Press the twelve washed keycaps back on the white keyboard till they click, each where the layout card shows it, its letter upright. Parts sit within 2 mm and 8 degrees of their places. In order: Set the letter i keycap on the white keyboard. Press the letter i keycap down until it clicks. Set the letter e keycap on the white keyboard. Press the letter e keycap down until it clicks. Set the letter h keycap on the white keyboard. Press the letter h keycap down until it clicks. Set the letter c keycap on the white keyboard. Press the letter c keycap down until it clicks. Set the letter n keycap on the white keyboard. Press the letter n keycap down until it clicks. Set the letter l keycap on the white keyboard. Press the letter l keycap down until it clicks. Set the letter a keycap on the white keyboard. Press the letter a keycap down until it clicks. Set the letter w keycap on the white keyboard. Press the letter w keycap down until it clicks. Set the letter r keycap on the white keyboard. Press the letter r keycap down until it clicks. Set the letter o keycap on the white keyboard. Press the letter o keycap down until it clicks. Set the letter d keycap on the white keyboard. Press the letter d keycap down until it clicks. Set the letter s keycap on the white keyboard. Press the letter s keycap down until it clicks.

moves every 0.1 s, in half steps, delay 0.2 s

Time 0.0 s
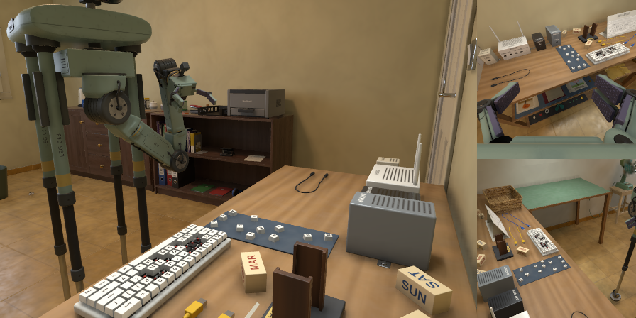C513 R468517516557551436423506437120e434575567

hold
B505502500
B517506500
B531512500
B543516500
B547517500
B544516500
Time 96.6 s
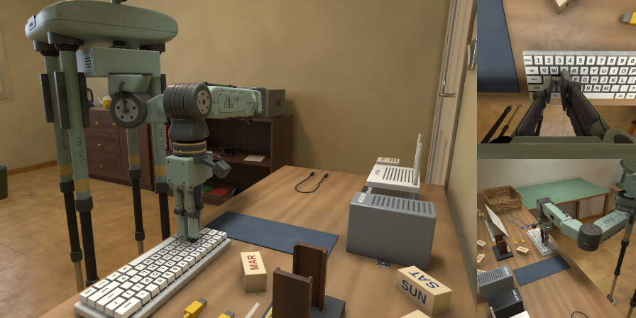C513 R477570398500600500452500412015e509514482

R500512500
R500512500500502500511
hold
R500502500
hold
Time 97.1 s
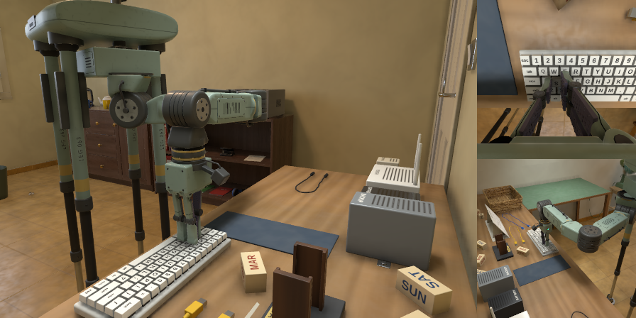C513 R477572398500600500451500413020e509515482

R500500500
R500494500
R500490498
R493490484494498504500e500498498
R485494471490500506500e498506490
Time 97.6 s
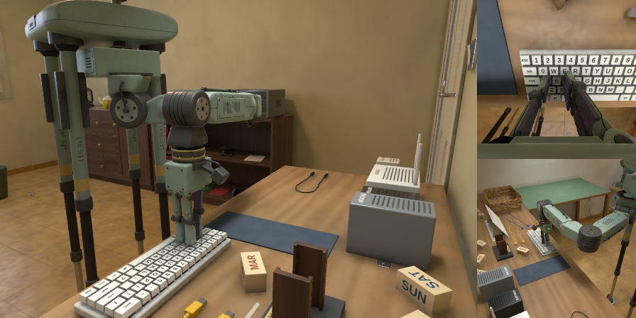C513 R477571398500600500452500413026e509515482

R489502478492500504500e498504492
R496510492e500504500
R500518498
R498524500
R498522500
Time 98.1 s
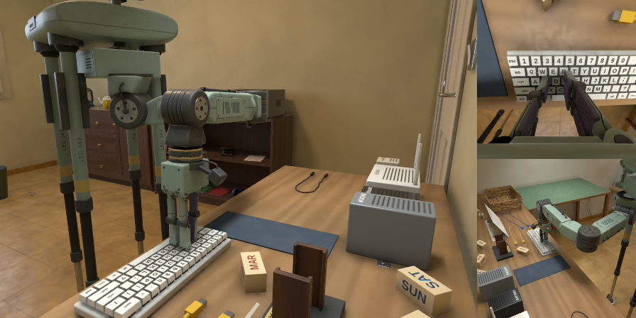C513 R475572394498600495452494412026e509516481

R498520500
hold
hold
R498498498
R498478498498502502540
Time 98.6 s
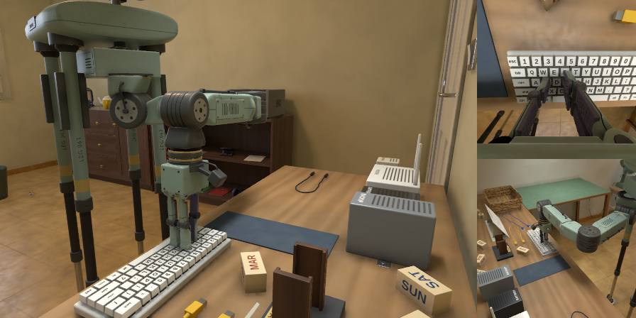C513 R475572394498600495452495412026e509516480

R498470498494504496540
R500474500493504488540
R500478498489506480540
R500472496487510473540
R500468496485510471540e498458504
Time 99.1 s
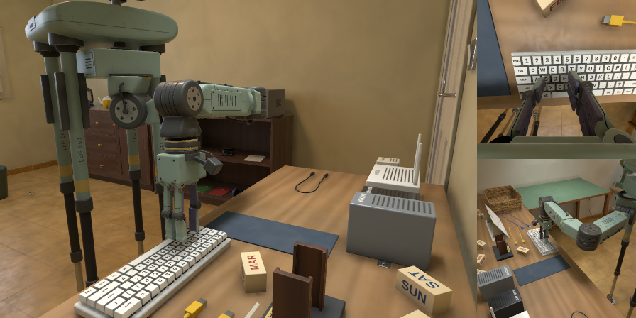C513 R474567393507599490448495415050e509512481

R500468494483510469540
R498468494481510469540
R496468494481512469540
R496466494479510469534
R496466492479510471500
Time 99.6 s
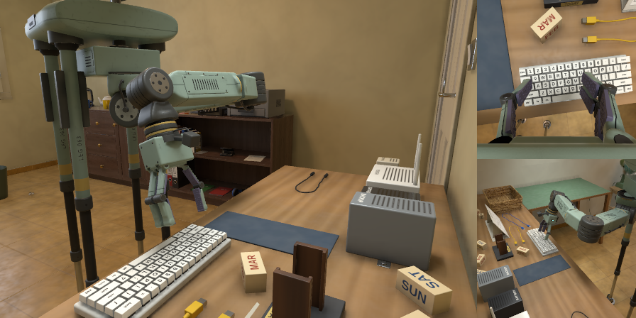C513 R474558392532591472439497421095e508502482

R494468490479510471500
R492472490479510471500
R491476488481508475500
R491480488483508481500
R490488490487506485500
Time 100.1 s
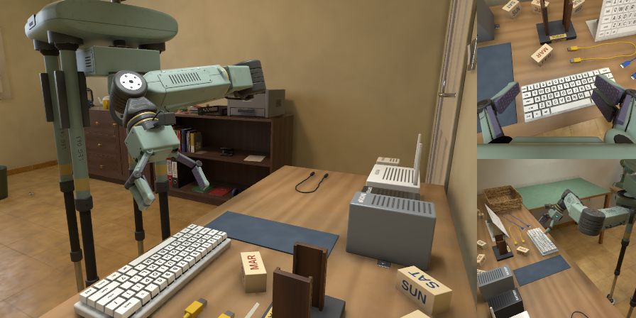C513 R472549389550572452432500427120e506495480

R492494494490504490500e494488492
R496502496
R500506500
R502506500
hold
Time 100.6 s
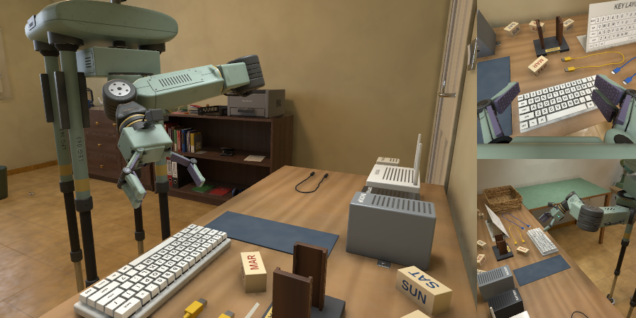C513 R471548388554564446429500429120e505494479

hold
hold
hold
hold
hold
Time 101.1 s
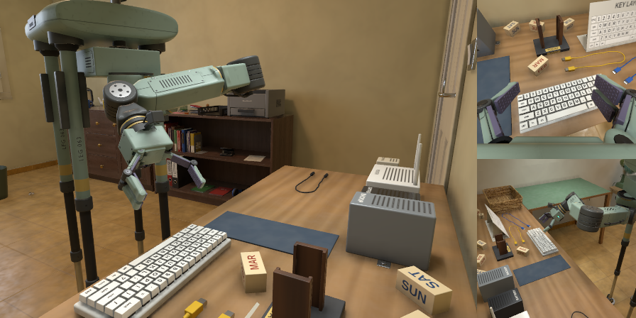C513 R471549388554564446429500429120e505494479

hold
hold
hold
hold
